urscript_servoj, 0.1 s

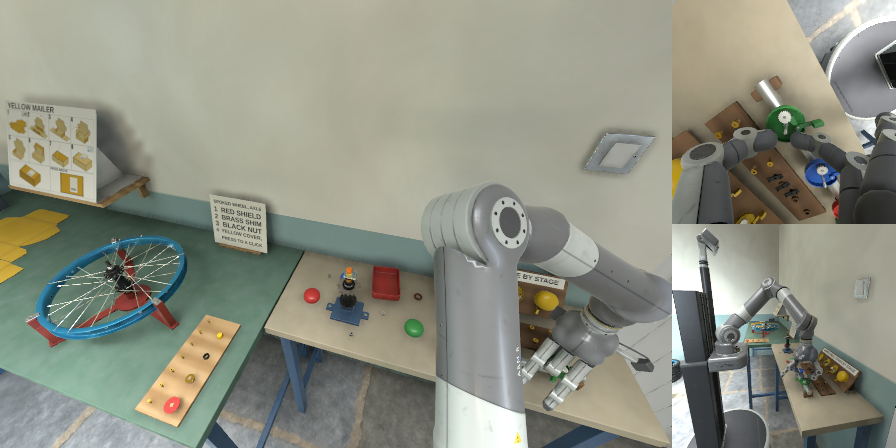R joints -21 43 -74 117 33 68 123, 445 -283 62, 4 -3 -100, -76 64 -5, 15, tips 0 -20 158, 30 118 162, 0 18 160, -30 121 160. Torso joints 653. Base. Camera 24 177 734, 76 17 -62, 22 -98 0
servoj([-0.3654, 0.7531, -1.2834, 2.0400, 0.5716, 1.1833, 2.1501])
rq_move(230)
set_thumb([0.000, -0.020, 0.158])
set_index([0.030, 0.118, 0.162])
set_middle([0.000, 0.018, 0.160])
set_ring([-0.030, 0.121, 0.160])
set_torso([0.653])
set_base([0.000, 0.000, 0.0000])

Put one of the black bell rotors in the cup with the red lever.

servoj([-0.3706, 0.7606, -1.2843, 2.0499, 0.5940, 1.1700, 2.1626])
rq_move(231)
set_thumb([0.000, -0.019, 0.158])
set_index([0.030, 0.124, 0.157])
set_ring([-0.030, 0.124, 0.157])
set_base([0.000, 0.000, 0.0001])
